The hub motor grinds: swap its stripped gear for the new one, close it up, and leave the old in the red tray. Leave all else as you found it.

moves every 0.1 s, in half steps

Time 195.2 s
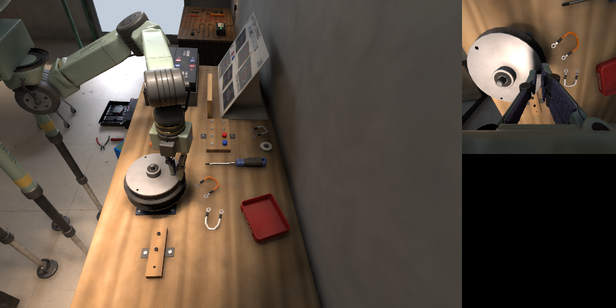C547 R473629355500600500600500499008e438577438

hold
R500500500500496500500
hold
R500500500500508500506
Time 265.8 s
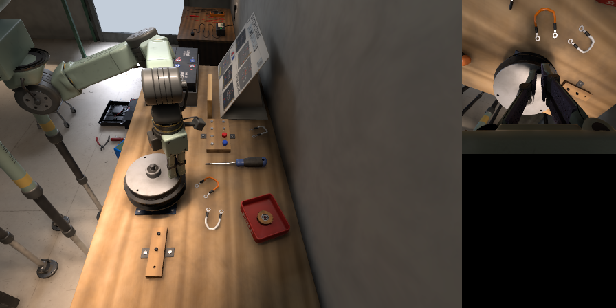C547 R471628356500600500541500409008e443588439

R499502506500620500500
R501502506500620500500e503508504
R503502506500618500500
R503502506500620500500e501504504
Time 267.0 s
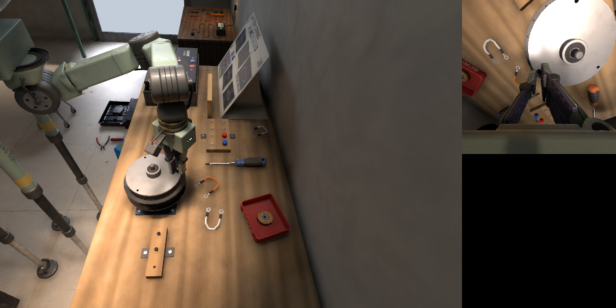C547 R474628358499600500420500560008e443590440

R505502495500622498500e501498496
R505502495500620500500e501494494
R503502493500618500500
R503502493500620500500e501502494
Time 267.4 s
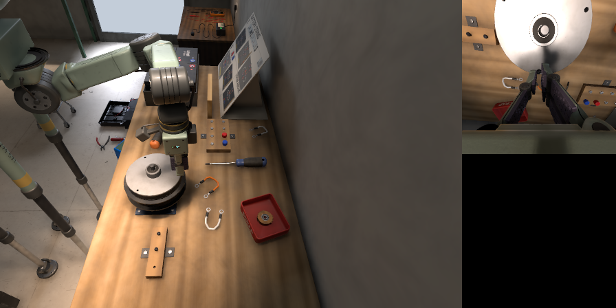C547 R474628357499600500497500600008e444591439

R501502494500620500500e499494494
R499502494500616498500
R497502494500616498500
R497502494500610500500
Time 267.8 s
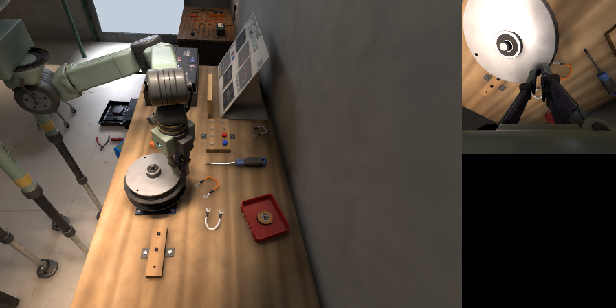C547 R474628355500600500573500568008e445592437

R499502496500572500500
R500502498500526500500
R502502500500504500500
hold
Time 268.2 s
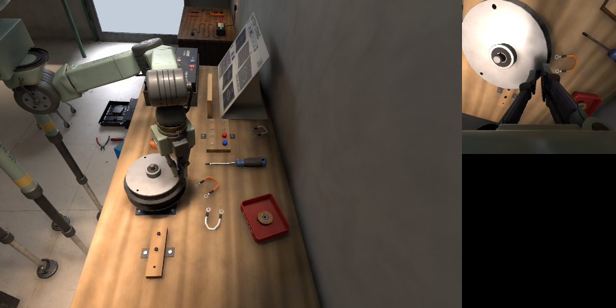C547 R474628355500600501587500550008e445594437

hold
R502502500500498500507
hold
hold
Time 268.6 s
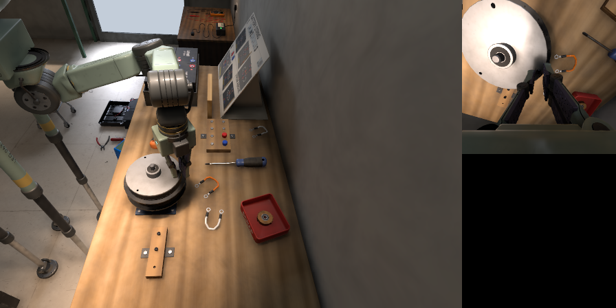C547 R474629355500600501586500550015e445594436

hold
R498496500
R500488500
R499476494500490500500
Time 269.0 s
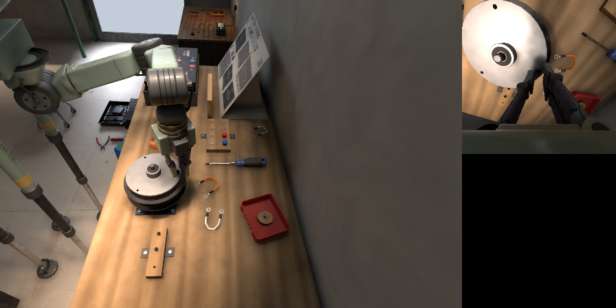C547 R474627355500600501586500551015e445593436

R494464468500452498500
R491460439500412498500
R488474423500390500500
R488494423500386500500
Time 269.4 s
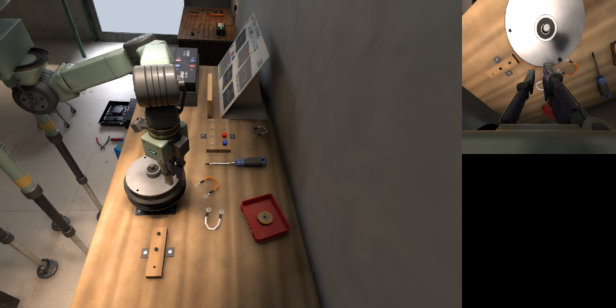C547 R472621342500600501538500593015e444586426

R487506425500384500500
R485512427498384498500
R484522434498386498500
R485532438500384498500
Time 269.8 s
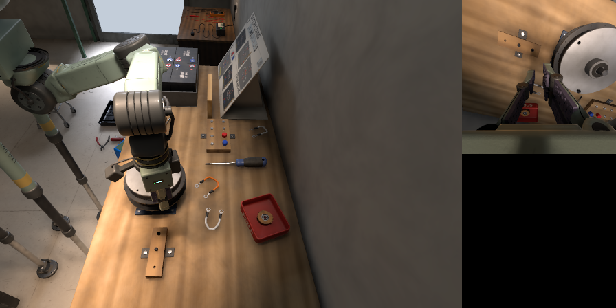C547 R468624327500600500454500589015e443583413

R486544444500384500500
R485556448498386500500
R485574452498384498500
R486582458500390498500
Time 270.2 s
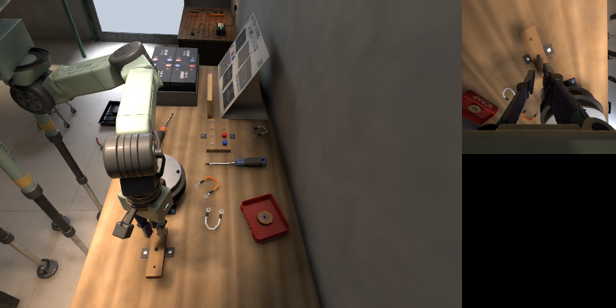C547 R465638316500600500403500524015e442584404

R491572473500420500500e501512484
R496552491498456500500
R498532500498480500500
R498518502
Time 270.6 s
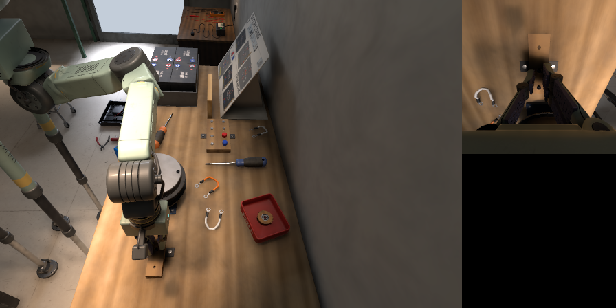C547 R464648314500600500400500494015e443587402

R500508500
hold
hold
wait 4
R500500502500500500492
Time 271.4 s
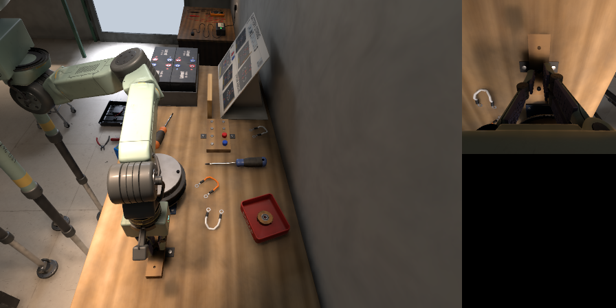C547 R464649314500600500400500494015e443587402

hold
hold
hold
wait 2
R500500500500500500497
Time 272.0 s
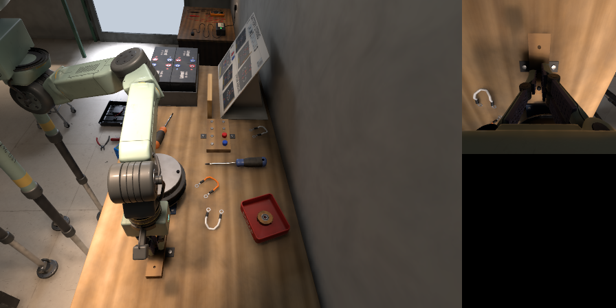C547 R464649314500600500400500494008e443587402

hold
hold
hold
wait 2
R500492500
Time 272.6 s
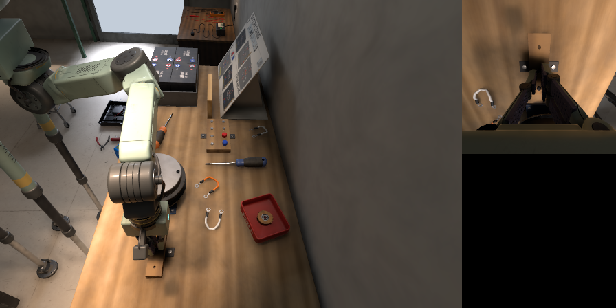C547 R464649314500600500400500494008e443587402

R498478500500494500500
R495450505500456500500e497492505
R488428512500416500500e498490511
R483428521500394500500e497480515
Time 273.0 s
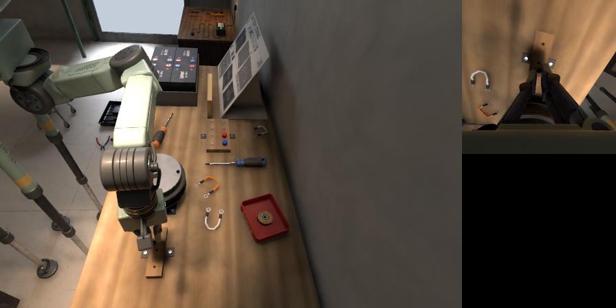C547 R463639315500600500407500463008e443585403

R480442524502390500500e496480521
R480450526502386500500e494480523
R481454528500386500500e496484525
R479460530500388500500e495484529
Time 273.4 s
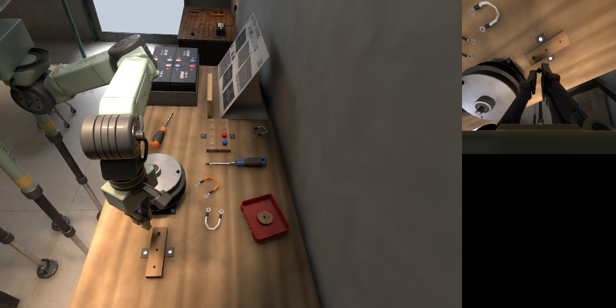C547 R459628321500600500464500407008e442581409

R480464534500384502500e496486535
R479472540500384502500e497486539
R475482543500386502500e501498542
R474490549500388500500e497494549
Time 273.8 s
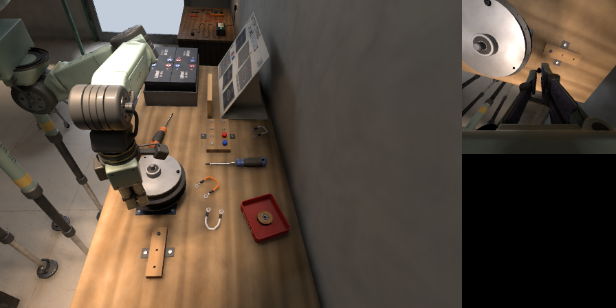C547 R454621329500600500546500411008e441578417

R475496553502390500500e499502553
R480502546500412502500e500504545
R484508535500438502500e496498537
R491512518500462502500
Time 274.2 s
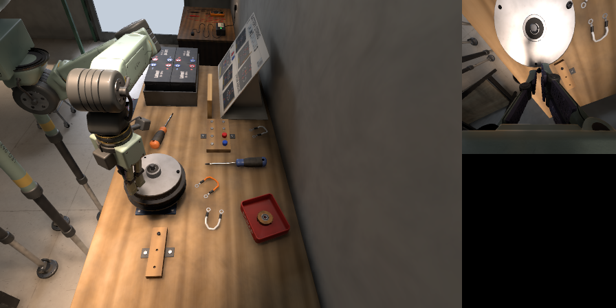C547 R450622339500600500590499457008e441578428

R497512507500478500500
R502510500500490500500
hold
R500500500
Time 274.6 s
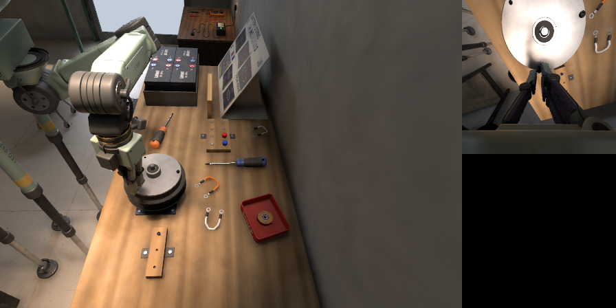C547 R449623340500600500594500467008e440577429

hold
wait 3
R500502498
R500506498
R500510498
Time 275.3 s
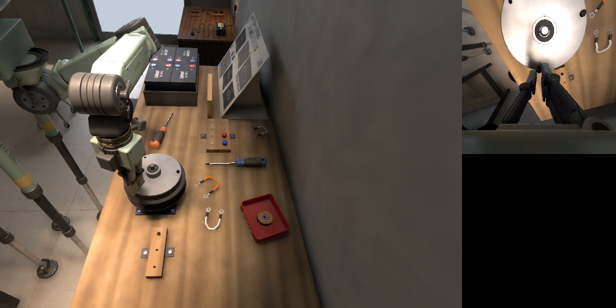C547 R449624340500600500594500467008e440578429

R500510498
R498510498
R498510498
R500508500
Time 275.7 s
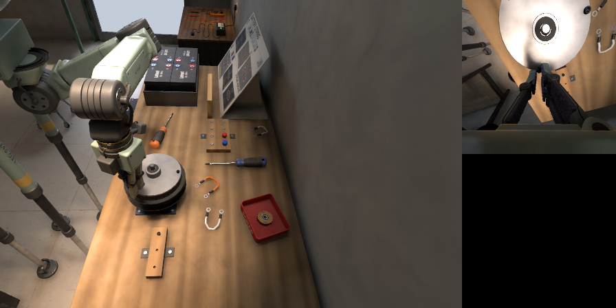C547 R449626339500600500594500467008e441578429

R500508500
R500510500
R500510500
R500508500
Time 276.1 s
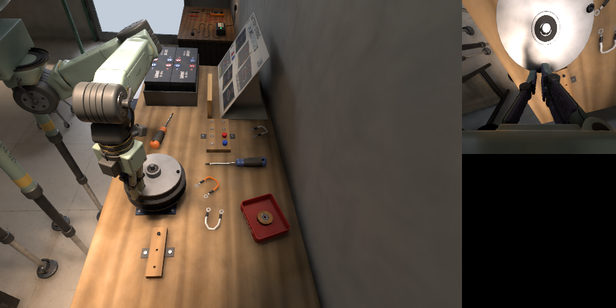C547 R449628339500600500594500467008e441579429

hold
hold
R498502502500548500500
R496502503502598500500
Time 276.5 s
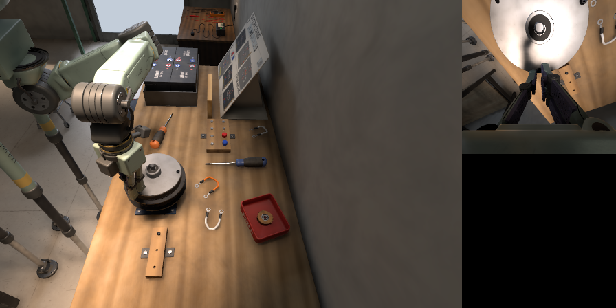C547 R448628340500600500584500446008e442580429

R497502505502620500500e520546496
R497502507500624500500
R499502506500624502500
R501502506500622502500e507520503
